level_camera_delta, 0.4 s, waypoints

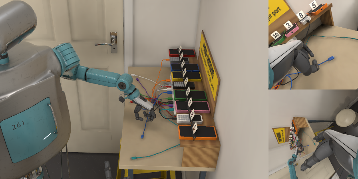R -54 871 771, 7 -21 98, 58 80 12, 96, tips 15 -12 123, 21 106 124, 4 106 125. L 57 1016 1222, -2 98 -18, -99 0 12, 6, tips 18 -32 107, 18 -62 108, 7 -44 74. Base. Camera 1072, 0 56 83, 100 0 0

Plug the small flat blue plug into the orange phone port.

R500500500t500500500 L494544466500511500499t500500500i500500500m499500500 B500500500
